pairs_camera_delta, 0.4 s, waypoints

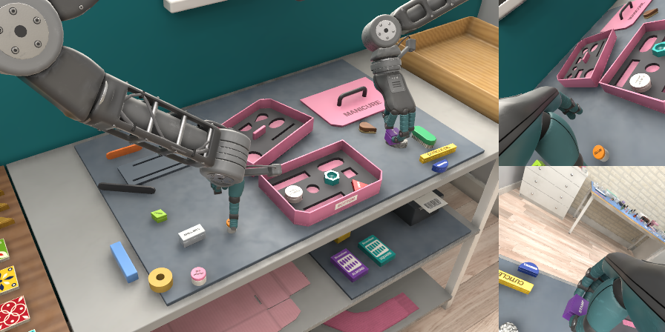R 332 -78 1188, -1 77 63, 29 61 -74, 24, tips 15 28 124, 24 66 125, 7 67 125, -10 42 56. L -36 73 1027, -1 79 62, 11 61 -78, 96, tips 15 12 123, 24 -106 124, 7 -106 125, -10 -40 66. Base. Camera 1560, 0 -77 -64

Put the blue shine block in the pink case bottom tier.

R: position x=-77 y=+28 z=-28 rotation rx=+0.1 ry=-6.7 rz=-5.6 grip=-15 thumb thumb_x=+1 thumb_y=+11 thumb_z=-3 index index_x=-1 index_y=-6 index_z=-1 middle middle_x=-1 middle_y=-5 middle_z=-1 ring ring_x=+0 ring_y=-1 ring_z=+1 | L: position x=-110 y=+31 z=-33 rotation rx=+1.0 ry=-10.6 rz=-9.0 thumb thumb_x=+0 thumb_y=+0 thumb_z=+0 index index_x=+0 index_y=-1 index_z=-1 middle middle_x=+0 middle_y=+0 middle_z=+0 ring ring_x=+0 ring_y=+0 ring_z=+0 | base forward=+0 left=+0 turn_left=+0.0
